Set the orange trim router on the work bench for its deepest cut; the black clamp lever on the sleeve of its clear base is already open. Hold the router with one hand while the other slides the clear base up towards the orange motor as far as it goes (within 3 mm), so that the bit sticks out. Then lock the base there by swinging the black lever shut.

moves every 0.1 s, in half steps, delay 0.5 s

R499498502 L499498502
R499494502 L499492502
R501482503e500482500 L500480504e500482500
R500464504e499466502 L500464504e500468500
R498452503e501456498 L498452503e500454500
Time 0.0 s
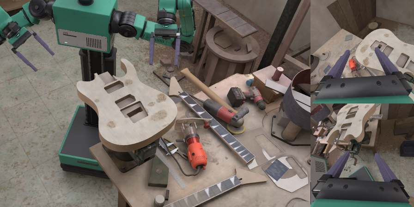C549 R415729494571563469437538432080e343746549 L529702473498557418402516513080e555729549

R498446503e501452494 L498444503e501446498
R499448502e500452496 L499448502e501450498
R499454502e500456500 L499456502e500458500
R499458502e499458502 L501456503e500460500
R501462503e500462504 L501462503e499464502
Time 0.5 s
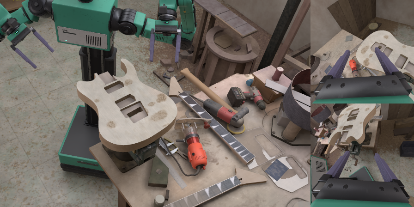C549 R415722494571563469437538432080e343739548 L529695473498557418402516513080e555723549

R501476503e500472507 L500476504e500476504
L498490503
R498498503
hold
hold
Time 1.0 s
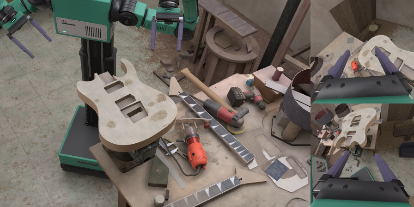C549 R415710494571563469437538432080e343727548 L529683473498557418402516513080e555710549

hold
L516516505502498501500
L533536504506496501500
L548556502511494502500
L560568502512492503500
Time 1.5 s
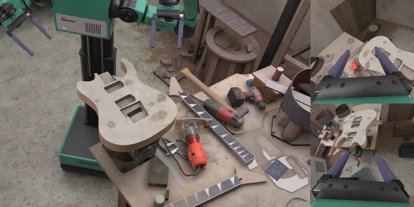C549 R415709494571563469437538432080e343726549 L529682473498557418402516513080e555709549

L564580503514492504500
L567588502517492503500
L566592501517490503500
L564592500517488503500
L558594498517490503500
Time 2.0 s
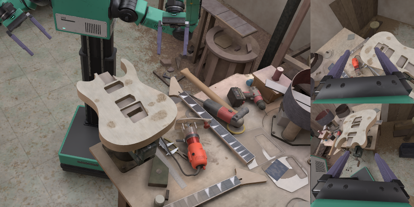C549 R415709494571563469437538432080e343726549 L538693473500563422401513510080e553718552

L554596496518490502500
L553598495519488503500
L549600493519488503500
L544600490519488503500
L539602487519488503500
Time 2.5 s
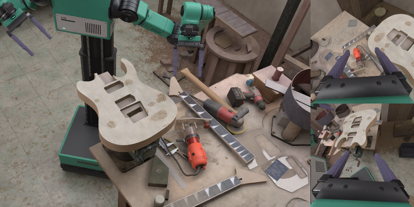C549 R415709494571563469437538432080e343726549 L554716473503573431400509504080e550728557

L531604484519490503500
L523604482519490503500
L518604478519488503500
L510602476519488503500
L505592477517490503500
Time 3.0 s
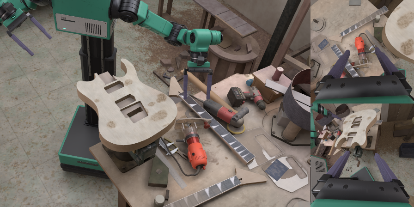C549 R415709494571563469437538432080e343726549 L569746470507585448400505495080e548732561

L499578478513492501500
L496558483510492499500
L496540488507494500500
L497518493
hold
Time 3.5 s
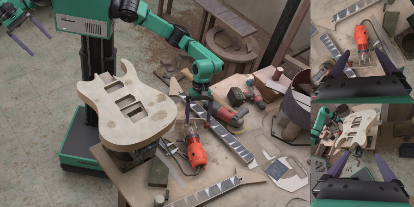C549 R415709494571563469437538432080e342726549 L574775464508594466401503486080e549729553

hold
hold
hold
hold
L496498502
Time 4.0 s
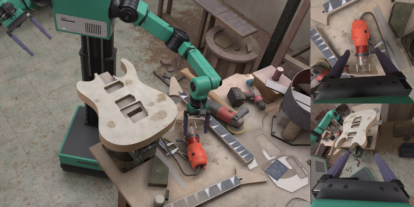C549 R415709494571563469437538432080e342726549 L573785461508596473402504482080e549729547

L496496502
hold
hold
hold
L502514497
L506532490
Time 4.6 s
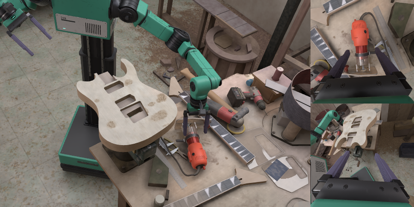C549 R415709494571563469437538432080e342726549 L573785461509596472402504482080e549729547

L511548483
L512558481
L510562480
L506562483
L502552485
L502542489
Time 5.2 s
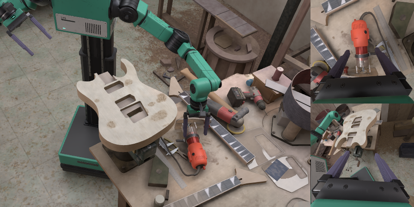C549 R415709494571563469437538432080e343726549 L574790459508596472402503482080e547730544

L503528492
L500520496
hold
hold
hold
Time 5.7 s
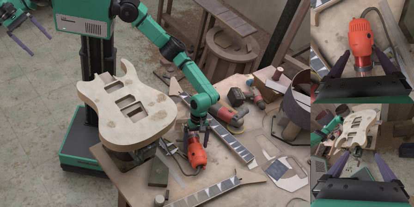C549 R415709494571563469437538432080e342726549 L576805454508596473402503482080e542734536

L498498503500500500478
hold
hold
hold
hold
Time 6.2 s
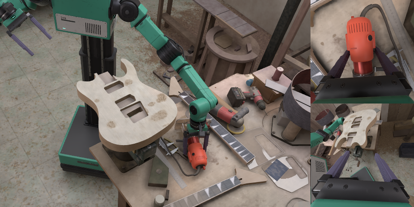C549 R415709494571563469437538432080e342726549 L577810453508596472402503482080e540734532

hold
L497496501500500500510
hold
hold
hold
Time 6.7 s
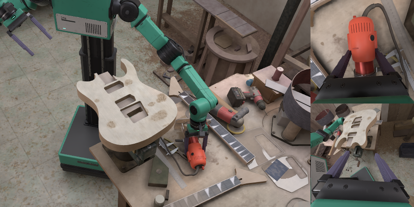C549 R415709494571563469437538432080e342726549 L577810453508596472402504482070e540734532

hold
L498498503
L499498506500498500478
hold
hold
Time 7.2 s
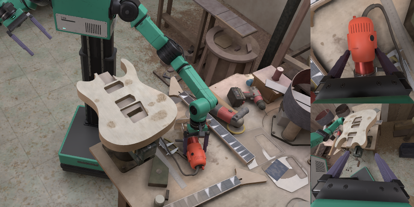C549 R415709494571563469437538432080e342726549 L577810453508596473402504482080e540734532

hold
hold
L500496504500500500493
L500496504500500500504
hold
hold
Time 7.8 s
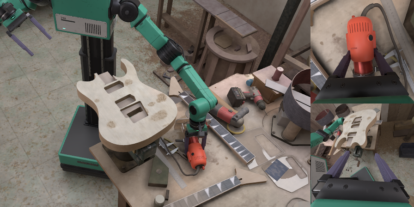C549 R415709494571563469437538432080e342726549 L576810453508596473402503482064e540734532

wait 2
R511494512 L500482504
R524488518 L501466506
R536484525501502498500 L501440503
R542480531500502496500 L499416502
R548478533500500496500 L498396503496502500500e522478518
R555478530500500496500 L497372505494502501500e523474517
R559482523501502494500 L498364511496502507500e525464513
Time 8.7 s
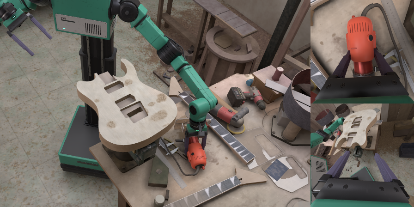C549 R416709494571563469437538432080e343725549 L576810453508596473402504482064e540734533

R562484518501502494500 L498366518495504516500e524458510
R564484514500502496500 L499370528495506523500e521460508
R564486514500502496500 L496368533492506528500e518460504
R564488512501502494500 L488368535491506530500e516462505
R562488506501502494500 L476370535493508531490e510464499
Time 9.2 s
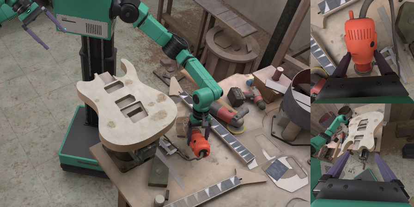C549 R430704500572562469437540433080e345722541 L577792455508596473402503482064e546730539

R561490501501502494500 L458374530493508531500e507470497
R562490499501502494500 L440378524491508530500e507472504
R561492496501502494500 L425384521492508528500e510470511
R563494494501502494500 L416390521493508526500e507476511
R564494493501502494500 L409396516491508525500e506480513
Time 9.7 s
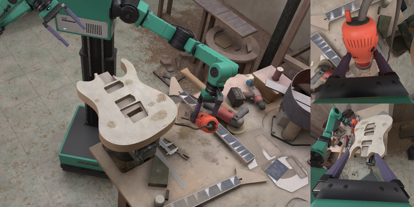C549 R449701502574560469437543435080e354717528 L576762461485594471402481488064e551721542

R562496492501502494500 L406400514491508525500e503486507
R561496489501502494500 L402404514494508525500e500490500
R561496486501502494500 L400404513493508522500e499492494
R562498484501504494500 L398410512493508522500e500490493
R560500483 L400412513493508522500e499492494
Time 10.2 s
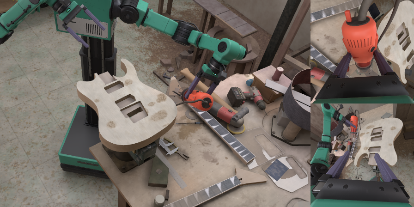C549 R469699500576557469438548438080e370711516 L559734467458585468411455496064e553715544

R555498485500502496500 L410422512493506519500e502484497
R548498488501502494500 L424430512494506517500
R536498492 L440442509495504516500
R525498494 L454450509495502511500
L473466509496502507500
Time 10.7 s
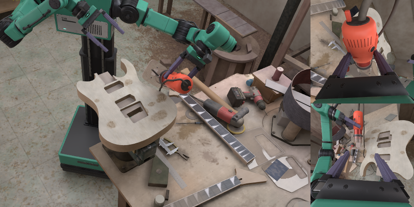C549 R487699495577555469439551440080e384708511 L534715468440574469422438503064e553713542

R500496504499502497500
hold
hold
R495498504
L496486507498500503500
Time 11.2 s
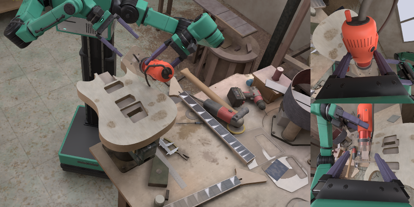C549 R498699492578554469439553441080e391707510 L518704468432567469429430506064e553711542

hold
L497488508498500503500
hold
hold
hold
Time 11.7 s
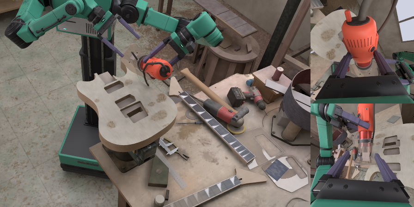C549 R499699491578553468439554442080e391707510 L517703469431566469429430507064e553710542

R506512494496494500500
R518528483491490499500
R533540474491490499500
R546544472493492500500
R549540479
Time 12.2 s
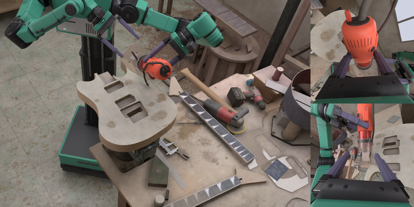C549 R499699491578553468439554442080e391707510 L517703468431565469430429508064e553711542

R545530488
R532520494
R519512500
R507504504
R498498503
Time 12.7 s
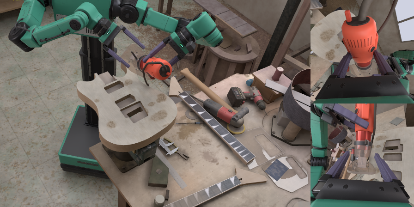C549 R508709484580552471444550434080e397712511 L517703468431565469430429508064e553711542

L496488507
R496496507498500499460
R496496507498500499460
R496498507500500500460
R496496507500500500460
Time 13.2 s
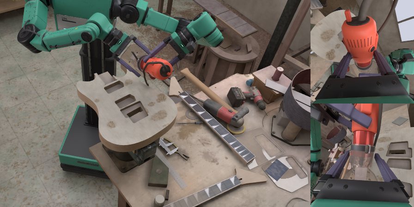C549 R515714482580552471444550434080e401712511 L517703469431565469430429508064e553711542

R495496504500500500490
R495496504500500500490
R495496504500502500490
R498494499
R503488492
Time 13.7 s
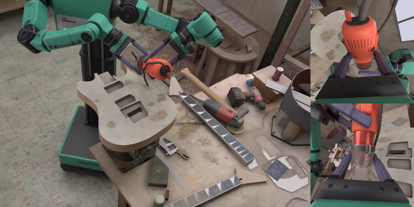C549 R515714482581551471444550434061e401713511 L517702468431565469430429508064e553711542

R506484487
R508482484
R508482484
R506484487
R504488490
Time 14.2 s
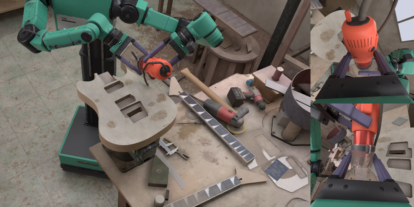C549 R515713482581552471444550434061e401712511 L517702468430565469430429508064e553711542

R501490494
R499490497498502499500
hold
hold
hold
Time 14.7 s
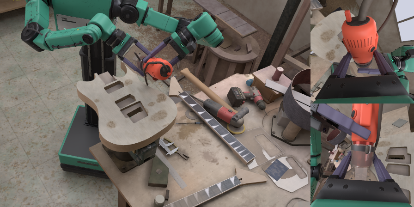C549 R518710477580552471444550434061e405710511 L517702468430565469430429508064e553711542

hold
R498492499500502500519
hold
hold
R498496503
R487492509498502499500
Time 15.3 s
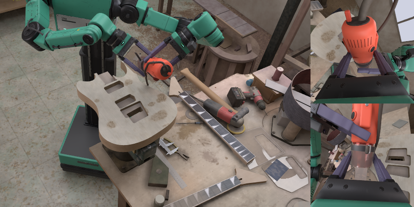C549 R518710477581552471444550434061e406709511 L518702468430564468430429508064e553710542

R467482519
R447470528
R433458531
R431460527500500500460
R438474516500498500460
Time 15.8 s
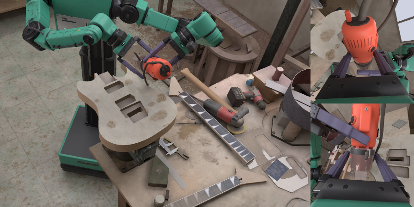C549 R518709476580552471444550434080e406709511 L517702468430565469430429508064e553711542

R453492499500498500460
R468506483502500501460
R478510475
R484502476
R489490479
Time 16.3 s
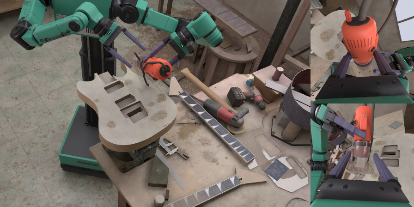C549 R504702481580551470444550434056e396708510 L517702468431565469430429508064e553711542

R497478482
R503472488
R506472494498500499500
R510474504
R513474517
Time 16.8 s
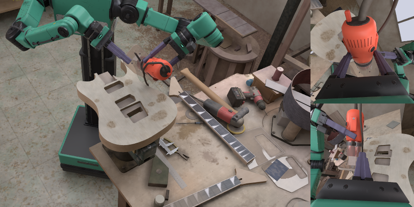C549 R498703474580552471443550434000e391710510 L517703468430565469430429508064e553711542

R516478527
R521486530
R526496526
R527502521
R521504516
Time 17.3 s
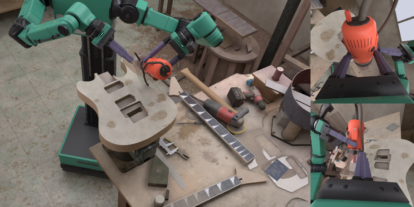C549 R501696472580552471444550434000e396705510 L517702468430565469430429508064e553711542

R514506511
R507504507
R500500507
hold
hold
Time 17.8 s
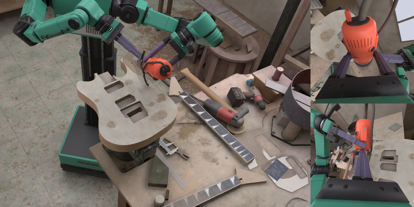C549 R509696476580552470444550434000e401702510 L517702468430565469430429508064e553711542

hold
R485488512e500504500
R469476519e488504500 L497490508
R450464523 L512500507498498499500
R445458524 L524506508500498496500
R462470519 L518504509
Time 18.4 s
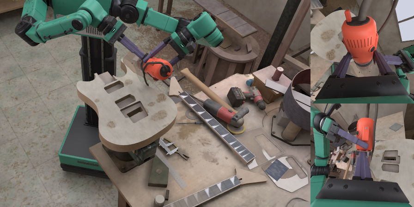C549 R510696476580552470443550434000e401702510 L517703468431565469430429508064e553711542

R484486511 Le498504492
L500492507
R481484512500500500540 L515500507499500497500
R450460523500500500540 L543518506501498491500
R433448531500500500540 L568536508503496488500
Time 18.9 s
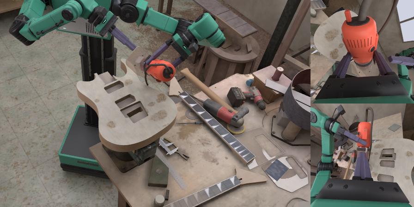C549 R501689480580551470444550434000e395702510 L521705468432567469428431507064e553711542

R436450531500500500540 L583546507505496484500
R448460526500498500540 L591552505506494483500e507478511
R461470518 L594558505506494480500e507478511
R474480512500500500500 L592560504506494480500e505480503
L589562501507494478500e504476498
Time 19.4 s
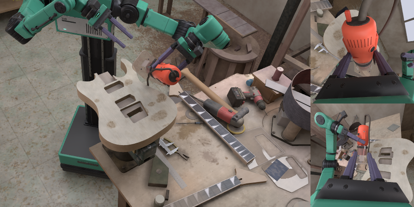C549 R494684482580552470444550434040e393701510 L528709468436570469425434505064e553713541

L585566499508494476500e501476494
R493498507 L579568498506492475500e503474495
L569566496506492475500e501474494
L552564497508494476500
L541558495507494478500
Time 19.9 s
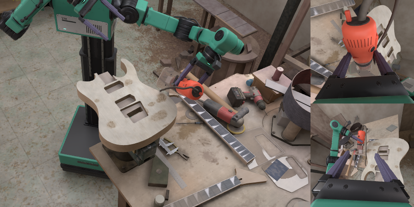C549 R485676486580551470444550434080e386697510 L556729467453584471413451498064e554710543

L528556494505494477500e500486488
L517552492505494477500e494516487
L505554489507496478500
L499566483506494475500
L495582478507494474500
